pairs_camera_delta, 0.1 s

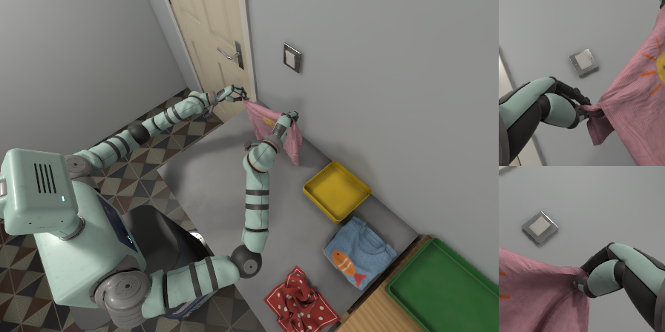R 141 -152 783, 56 -31 77, 27 -81 -52, 0, tips 11 38 102, 14 48 105, 3 45 103. L -22 -284 995, 87 21 44, -45 69 57, 0, tips 12 -43 101, 22 -44 104, 3 -47 105. Base. Camera 983, -11 -47 -88

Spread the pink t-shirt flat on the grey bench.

R: position x=-18 y=+28 z=+15 rotation rx=-0.9 ry=-1.4 rz=+0.8 thumb thumb_x=+5 thumb_y=+20 thumb_z=-10 index index_x=+3 index_y=-18 index_z=-8 middle middle_x=+1 middle_y=-5 middle_z=-2 | L: position x=-18 y=+26 z=+13 rotation rx=-1.6 ry=-1.2 rz=+0.8 thumb thumb_x=+5 thumb_y=-17 thumb_z=-9 index index_x=-6 index_y=+14 index_z=-7 middle middle_x=+1 middle_y=+8 middle_z=-4 | base forward=+0 left=+0 turn_left=+0.0
